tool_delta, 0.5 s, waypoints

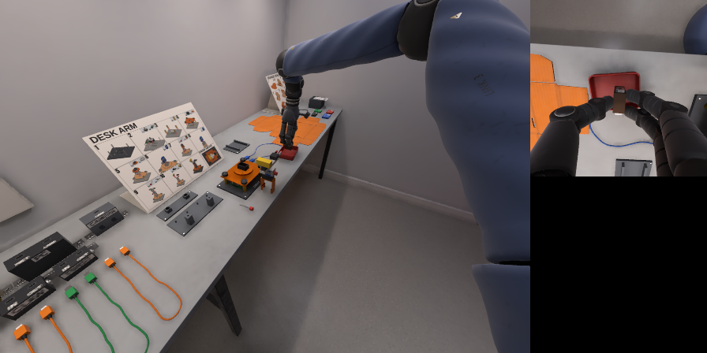R 120 416 816, 0 100 0, -51 0 -86, 16, tips 0 -18 176, 15 20 178, -15 19 177. Base. Head 3 38. Camera 1283, 0 62 78, 100 0 0

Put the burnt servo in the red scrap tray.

R500499507500500500486t500508497i500493498m500493498 B500500500
